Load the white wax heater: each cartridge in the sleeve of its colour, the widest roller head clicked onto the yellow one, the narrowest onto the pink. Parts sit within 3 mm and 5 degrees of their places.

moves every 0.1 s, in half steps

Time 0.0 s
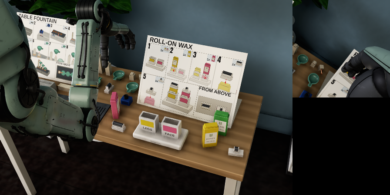C540 R461666513500600500547500588115t519487648i527625649m505626650r484626645e438666418

R499500497
R499500497
Ri501500500m501500500r500488501
Ri502500500m502500500r500451492
Ri503500500m502500500r502430465
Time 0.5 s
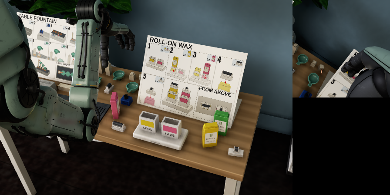C540 R461666513500600500547500588115t519487648i528625649m506626650r484608646e438666418

Rm502500500r503439437
Rr504471444
hold
Rr500500491
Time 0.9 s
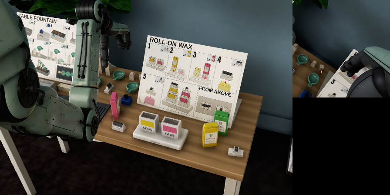C540 R461666513500600500547500588115t519487647i530625649m508626650r487549582e438666418

hold
R499494497
R499480497e506472511
R499466497e507456509
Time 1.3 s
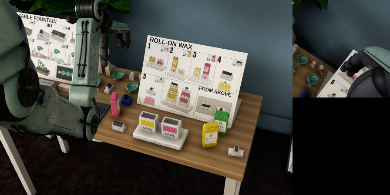C540 R461664513500600500547500588115t519487647i530625649m508626650r487548580e438664419

R499460497e507450509
R497464497e505452509
R497476497e505462509
R499492497
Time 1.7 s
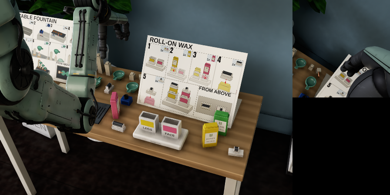C540 R461656513500600500547500588115t519487647i530625649m508626650r487548580e438656418

hold
hold
hold
hold
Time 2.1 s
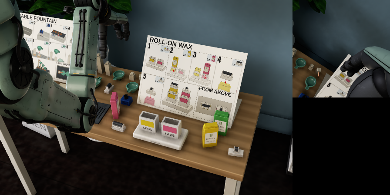C540 R461657513500600500547500588115t519487647i530625649m508626650r487548580e438656418

R514510486500496500500t500503501i500495501m500497500
R533520476500492500500t500506501i500491501m500494500
R554532465500490500500t500509501i500489500m500491500
R569540456500488500500t500510501i500490500m500490500
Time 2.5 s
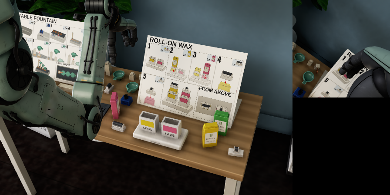C540 R470662508500600499541500591102t520495649i530614650m508618650r487548580e442659414

R575544452502486501500t500510500i500490500m500489500
R577546451502484501500t500511500i500490500m500489500
R577546451500484500500t500510500i500489500m500489500
R577546451500486500500t500510500i500489500m500489500
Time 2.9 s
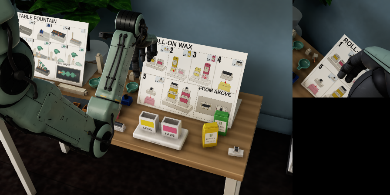C540 R488672498500600500530500595077t520507649i530601650m508605650r487548580e449663403

R577546451500486500500t500510500i500489500m500489500
R577546451501484498500t500509500i500489500m500489500
R577546451501484498500t500509500i500489500m500489500
R577546451500486500500t500509500i500495500m500489500
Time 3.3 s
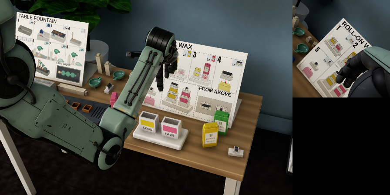C540 R506682487500600500518500598052t520518649i530587650m508591650r487548580e456665395

R577546453500486500500t500509500i500495500m500495500
R577546453500486500500t500509500i500497500m500495500
R577546451501484498500t500503499i500496499m500497499r500500499
R577546451501484498500t501515496i500490498m500490497r500500497
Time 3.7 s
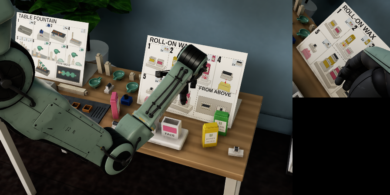C540 R523693477500600500506500600037t520527649i530583650m508584649r487548580e463664390

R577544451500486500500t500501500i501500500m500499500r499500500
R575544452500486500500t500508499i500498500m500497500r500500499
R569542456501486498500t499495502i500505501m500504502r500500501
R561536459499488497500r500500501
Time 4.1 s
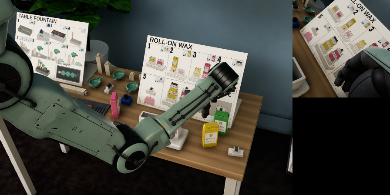C540 R540703468499600500494500600030t520532648i530582650m508582650r487548579e473660388

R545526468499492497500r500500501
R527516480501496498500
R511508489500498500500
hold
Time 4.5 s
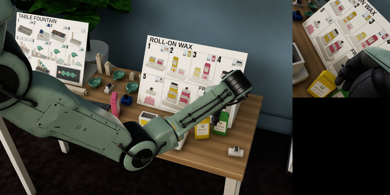C540 R546706464500600500491500600035t519529649i530583650m508584650r487548580e479658388

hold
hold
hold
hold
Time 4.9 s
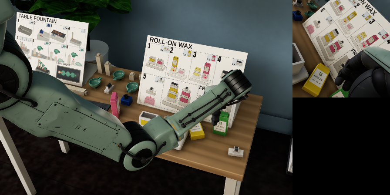C540 R546706464500600500491500600035t519529649i530583650m508584650r487548580e479658388

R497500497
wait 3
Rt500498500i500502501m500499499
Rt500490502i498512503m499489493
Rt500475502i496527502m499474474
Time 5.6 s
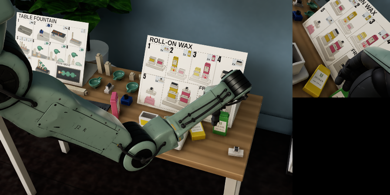C540 R545706464500600500491500600038t519527649i530587651m508581648r487548580e478658388

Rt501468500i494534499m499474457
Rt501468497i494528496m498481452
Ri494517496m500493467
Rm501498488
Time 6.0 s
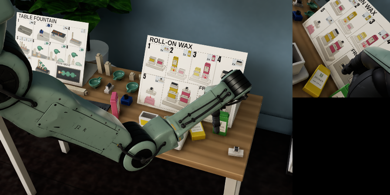C540 R545706464500600500491500600078t520490648i523621650m506552596r487548580e478658388

Ri497504498m501500494
Ri497501499m501500497
R498500499500504500500t500507501i498496501
R497500503502510501500t500510501i499495500
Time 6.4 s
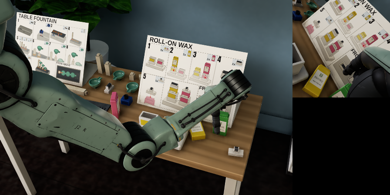C540 R546706464500600500492500600078t520489648i520620650m508552590r487548580e478658388

R493502508504518501500t499513501i499493500
R490502513503526503500t499511500i499492499
R490502515504532506500t500511500
R491502518505534504500t500511500i500494499
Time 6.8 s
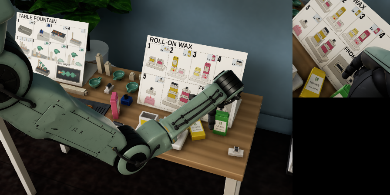C540 R544706468497600503511498599058t519504649i519610650m508552590r487548580e474661387

R489504517505534504500t500511500i500493500
R489504517505534504500t500503500i500490500
R489504517505534504500t500502500i500495500
R491502518505534504500t500502500i500495500
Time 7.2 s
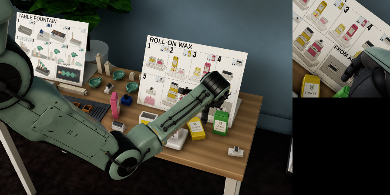C540 R542707472494600507537496593045t520512649i519601650m508552590r487548580e468664386

R489502517505534504500i500496500
R489502517505536504500t500499500i500498500
R489504517505536504500t500509499i501489499m500500498r500500498
R489504517505534504500t500501500i500499500m500500499r500500501
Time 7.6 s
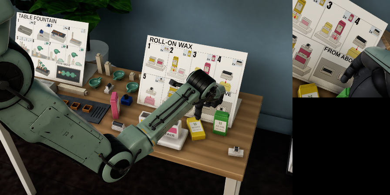C540 R540707477493599512562495579041t519514649i519596650m508552590r487548579e462666386

R492504516503534503500t500507500i501493500r500500499
R492504516503534503500t500497500i500505500m500500501r500500501
R490506515505534504500i500503500
R490506513505534504500
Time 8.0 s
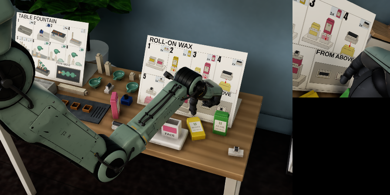C540 R538708481493598517580495559038t519517649i520595650m508552589r487548579e458667387

R490506513505534504500
R491508512505534504500
R491510512502534505500
R491510512502534505500
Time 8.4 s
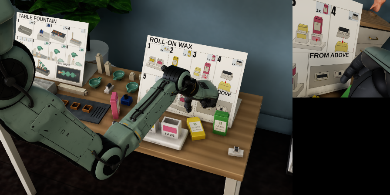C540 R536710484494597522593497536040t519515649i520597650m508552590r487548580e456667390

R494508510505536504500
R493510508505536504500
R491526512503526503500
R488554519
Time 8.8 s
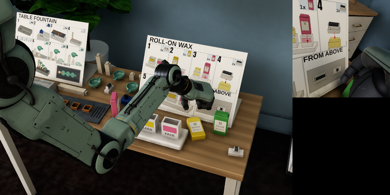C540 R535713488497597526599500512040t519515649i520597650m508552590r487548580e454666393

R488560519500502500500
R494546509
R497528501
hold
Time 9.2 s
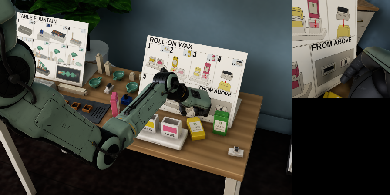C540 R534724491497597526599500511040t519515649i520597650m508552590r487548580e454665395

hold
hold
hold
R499520497
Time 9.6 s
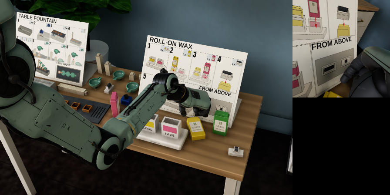C540 R534724491497597526599500511040t519515649i520597650m508552590r487548580e454665395

R500540496
R500548496
R499548497
R499542497
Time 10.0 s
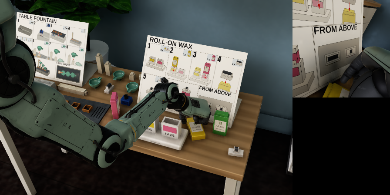C540 R534735490497597525599500511040t519515649i520597650m508552590r487548580e455665396

R499530497
R499514497
R497504497
hold
hold
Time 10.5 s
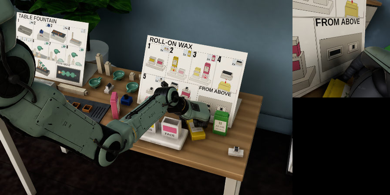C540 R534738491497597526599500511040t519515649i520597650m508552590r487548580e456664397

Rt500502500i500498500
Rt500506500i500495500
Rt500509500i500492500
Rt500506500
Rt500503500i500497500m500500498r500500499
Rm500500496r500500497
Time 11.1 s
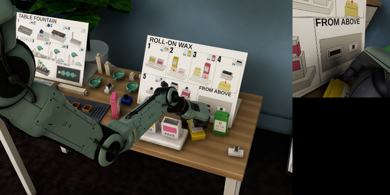C540 R534738491497597526599500511032t519521649i520591650m508552589r487548580e456664397

Rt500503500i500496500r500500496
Rt500504500m500500496
R500496496m500500497r500501497
R499482491502500501500
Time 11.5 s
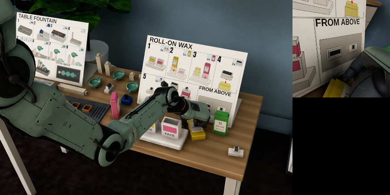C540 R534738490497597526599500511031t519521649i519591650m508552584r487549575e456664397

R500464485504500501500
R500456478506500500500
R500456472506500500500
R499458465506500500500
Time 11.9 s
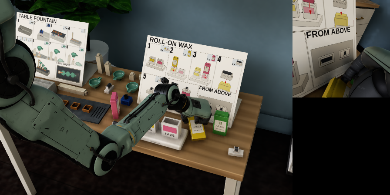C540 R534729487497596529599500511031t519521649i519591650m508552583r487550574e453668391

R498464461506500502500
R500472455506500502500
R504478450506500500500
R503484448506498500500
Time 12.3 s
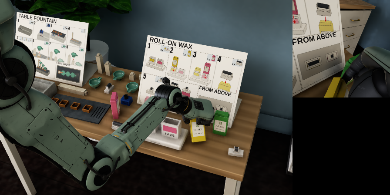C540 R535722477496594534599500511031t519521649i519591650m508552583r487550574e449671382

R503490448506498502500
R502498456504500501500
R502502467
R501504481502500501500
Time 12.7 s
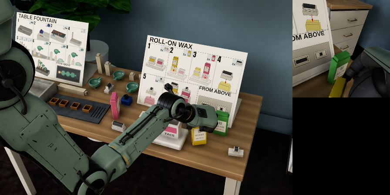C540 R536721468495593537599500512031t519521649i519591650m508552583r487550574e446673376

hold
hold
R499480497t500508499i501492499r500500499
R499452497t502521496i503480496m500500499
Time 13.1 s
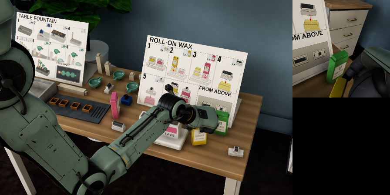C540 R536719468495593537599501512031t519521649i519591650m508552583r487550574e446673375

R499426497t503535490i505466490m500500498r500500498
R494408498t504542486i506460486m500500496r500501497
R481402505500502500500t504541487r500501497
R463408511500506500500t504542487i507458486m500500496r500501497
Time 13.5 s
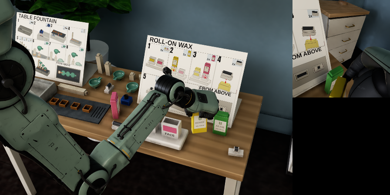C540 R534700468496593538599500511028t519524649i519590650m508553580r487550571e447673377

R440432517503516499500m500501497r500501497
R420458523507528498500t504541486i507459486
R404482527506534500500t504538488i507462488m500501498
R396494530506534500500t503536489i506464489
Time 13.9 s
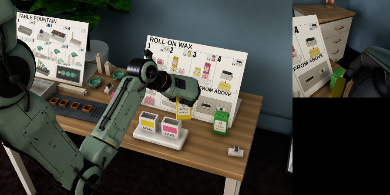C540 R518690473504591541600499491029t519524649i519590650m508554577r487551568e441674378

R393500531506532500500t503534490i506465490
R393502531506532500500
R401506528506530500500t503535490
R415508525504526500500
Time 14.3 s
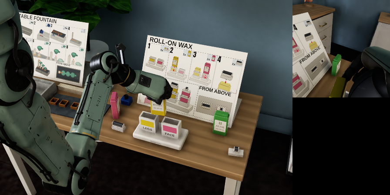C540 R496690479515589543594500467029t519524649i520590650m508554576r487551568e434674381

R444516517502516501500
R474524507t504536490i504464489
R492518499
R497506497502500501500
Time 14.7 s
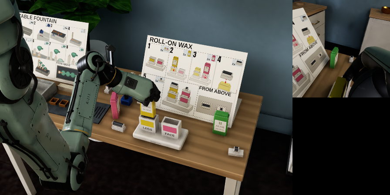C540 R489694482519588543592500460029t519524649i519590650m508554576r487551568e432673383

Rt504535490i506465490
hold
R498502499t504533491i505467491
R498504499503500499500i505466491
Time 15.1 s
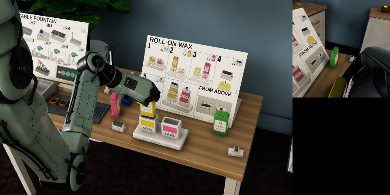C540 R489694482519588543592500460029t519524649i520590650m508554576r487551568e432673383

R497506497505500498500t504535490i505464490
R497508497508500497500i506465490
R497508497508500497500
R496512499505500498500
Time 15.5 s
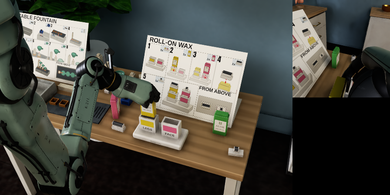C540 R488695482520586547592500460029t519524649i521590650m508554576r487551568e431674380

R496518499
R499524497t505537489i504462488
R500534496t505538488i504461487
R499554497t504541487i504459486
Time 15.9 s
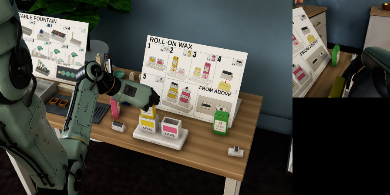C540 R488700482521585548592500460029t520524649i521590650m508554576r487551568e431674378

R500554500
R499550497
R497542497502500501500t505539488i507462488
R497530497t505536489i506464489
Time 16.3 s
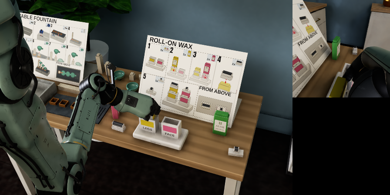C540 R488711482521585548592500460029t519524649i519590650m508554576r487551568e431675376

R499520497t504534490i505466490
R500510500t504535490i504465490
R498504499
hold
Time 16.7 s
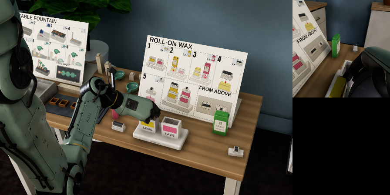C540 R488714482521585549592500460029t520523649i520590650m508554576r487551568e431675376

hold
Rt502526494i503474494
R500502500t501509499i501491499
Rt500499500i500501500
R498500499
Ri500501500
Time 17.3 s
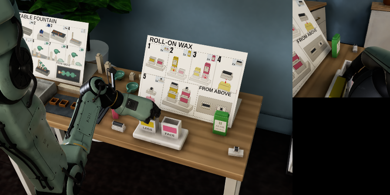C540 R488714482521585549592501460032t520521649i520592650m508554576r487551568e431675376

R498498499t500499500
R498484499t500497500i500502500
R499468497t500492500i500506500m500499504r500499503
R499452497i500508500m500499507r500498507
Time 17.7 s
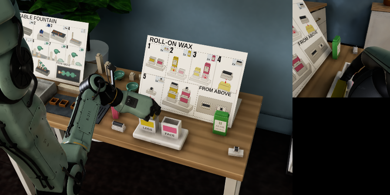C540 R488710482521585549592501460036t519518649i520594650m508553576r487551568e431675376

R499442497t500496500i500505500m500500507r500497508
R499442497i500501500m500500507r500498507
R499448497t500501500i500498500m500500507r500499505
R500460500i500497500
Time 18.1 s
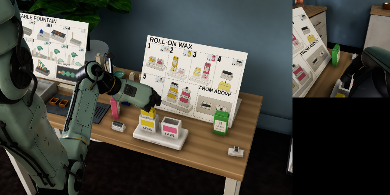C540 R488697482520585549592501460042t520514649i520599650m508553586r487548578e431674378

R500474500r500500502
R499488497m500500501
Rm500500501
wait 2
Rt500499500i500502500m500500501
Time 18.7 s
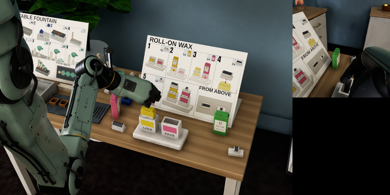C540 R488693482521585549592501460041t519515649i520597650m508553590r487548579e431674380

Rt500494501i502509501m499501513
Rt500484501i505517501m498517540
Rt500477500i509523500m499543555
Rt500479498i507515499m501567545
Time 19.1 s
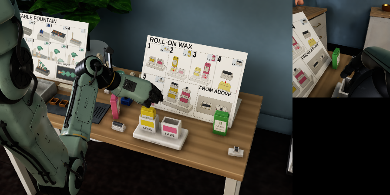C540 R488693482521585549592501460071t519500650i525614651m506567629r487548579e431674380

Ri506511498m502551520
Rm502533503
Rm501513499
hold
